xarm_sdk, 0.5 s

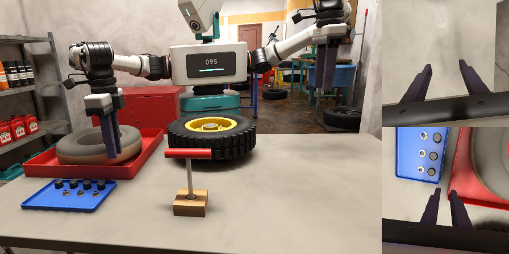R 524 -341 945, 0 1 -100, -98 21 1, 22. L 468 283 1077, 0 0 -100, -97 25 0, 62. Base. Camera 1179 -169 1197, -95 6 -29, 8 99 -6
right.set_servo_cartesian([524.0, -340.8, 945.4, 179.6, 0.3, -102.0])
right.set_gripper_position(144)
left.set_servo_cartesian([468.1, 282.8, 1077.1, 179.9, 0.0, -104.2])
left.set_gripper_position(409)
base.move(0.0, 0.0, 0.0)

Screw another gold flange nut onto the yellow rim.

right.set_servo_cartesian([558.4, -442.6, 914.4, 179.9, 0.0, -60.3])
left.set_servo_cartesian([468.2, 282.7, 1077.4, 179.9, 0.0, -104.2])
base.move(0.1, 0.0, 0.0)
